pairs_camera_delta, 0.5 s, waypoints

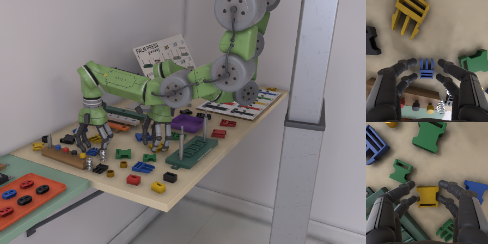R -98 77 1511, -17 94 29, -50 -34 80, 47, tips 18 -31 147, 18 31 147, -18 31 147, -18 -31 147. L -299 85 1477, -4 93 37, 96 14 -25, 42, tips 18 29 147, 18 -29 147, -18 -29 147, -18 28 147. Base. Camera 657, 4 -93 -37

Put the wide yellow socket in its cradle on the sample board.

R: position x=+0 y=+1 z=+0 grip=-12 thumb thumb_x=+0 thumb_y=+8 thumb_z=+0 index index_x=+0 index_y=-8 index_z=+0 middle middle_x=+0 middle_y=-8 middle_z=+0 ring ring_x=+0 ring_y=+8 ring_z=+0 | L: position x=+0 y=+1 z=+1 grip=-9 thumb thumb_x=+0 thumb_y=-7 thumb_z=+0 index index_x=+0 index_y=+5 index_z=+0 middle middle_x=+0 middle_y=+5 middle_z=+0 ring ring_x=+0 ring_y=-5 ring_z=+0 | base forward=+0 left=+0 turn_left=+0.0
